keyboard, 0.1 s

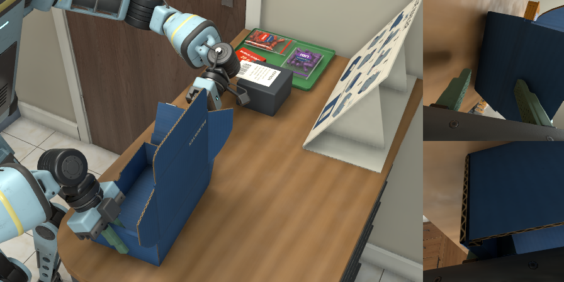R -176 895 664, 47 86 -19, 40 -2 91, 9. L -53 855 950, -39 41 -83, -17 -91 -37, 61. Base. Camera 923, 0 68 73, 100 0 0

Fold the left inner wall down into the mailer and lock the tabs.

R> x5 L> a5 r4 s10
